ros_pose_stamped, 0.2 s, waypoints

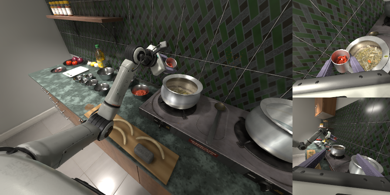R 307 -341 365, 74 67 -7, 67 -74 0, 128. L 702 121 312, 81 -40 -43, -58 -60 -54, 57. Base. Head 23 40. Camera 148 33 547, 70 30 -64, 39 -92 0
right_pose: {position: {x: 0.3067, y: -0.3407, z: 0.3646}, orientation: {x: -0.683, y: -0.263, z: -0.637, w: 0.243}}
right_gripper: {position: 0.1280}
left_pose: {position: {x: 0.7016, y: 0.1206, z: 0.3122}, orientation: {x: -0.719, y: 0.443, z: -0.533, w: 0.050}}
left_gripper: {position: 0.0571}
base: {forward: 0.0000, left: 0.0000, turn_left: 0.000}
head: {pan: 0.404, tilt: 0.701}

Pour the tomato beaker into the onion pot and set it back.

right_pose: {position: {x: 0.3066, y: -0.3408, z: 0.3649}, orientation: {x: -0.682, y: -0.263, z: -0.637, w: 0.243}}
left_pose: {position: {x: 0.7272, y: 0.0700, z: 0.3232}, orientation: {x: -0.678, y: 0.496, z: -0.539, w: 0.059}}
left_gripper: {position: 0.0538}
base: {forward: -0.0002, left: 0.0000, turn_left: 0.000}
